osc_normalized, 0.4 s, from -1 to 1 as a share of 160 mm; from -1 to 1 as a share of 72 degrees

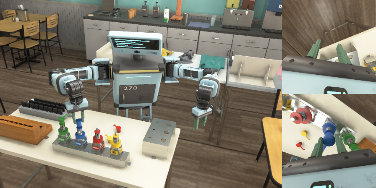R 524 -376 230, 0 0 -100, 28 -96 0, 34. L 605 290 212, 0 0 -100, 45 -89 0, 48. Base. Camera 1702 -206 1049, -86 13 -49, 13 99 3

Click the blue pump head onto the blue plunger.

[0.001, 0.000, -0.050, 0.000, 0.000, 0.000, 0.52, 0.000, 0.000, 0.000, 0.000, 0.000, 0.000, 0.13, 0.000, 0.000, 0.000]
